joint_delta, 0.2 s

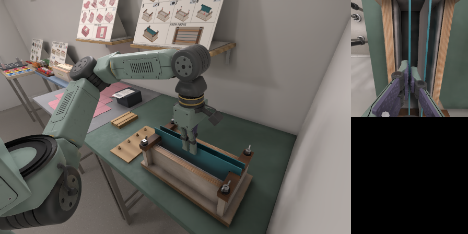R joints -44 110 67 121 60 98 7, 558 -141 134, -1 0 -100, 100 0 -1, 2. Torso joints 617. Base. Camera 252 -349 478, 64 55 -54, 62 -78 -5

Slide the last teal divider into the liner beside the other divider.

R500498503503502498499498 B500500500
